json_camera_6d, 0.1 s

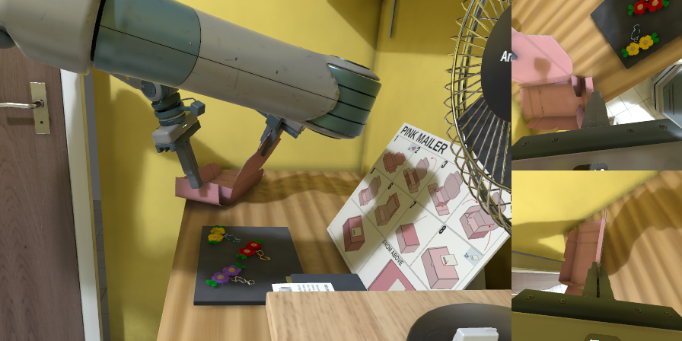R 21 -55 1084, -30 59 75, 80 59 -15, 2. L -148 30 1012, 24 86 44, -35 50 -79, 0. Base. Camera 416, 5 -95 -30
{"right": {"position": [0.021, -0.055, 1.084], "rotation": [0.527, -0.555, 0.643, 0.796, 0.587, -0.146], "gripper": 0.002}, "left": {"position": [-0.148, 0.030, 1.012], "rotation": [0.904, -0.036, -0.425, -0.352, 0.503, -0.790], "gripper": 0.000}, "base": [0.000, 0.000, 0.000]}

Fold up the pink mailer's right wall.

{"right": {"position": [0.020, -0.054, 1.085], "rotation": [0.524, -0.561, 0.641, 0.801, 0.581, -0.146], "gripper": 0.000}, "left": {"position": [-0.148, 0.030, 1.011], "rotation": [0.904, -0.035, -0.426, -0.353, 0.500, -0.791], "gripper": 0.000}, "base": [0.000, 0.000, 0.000]}
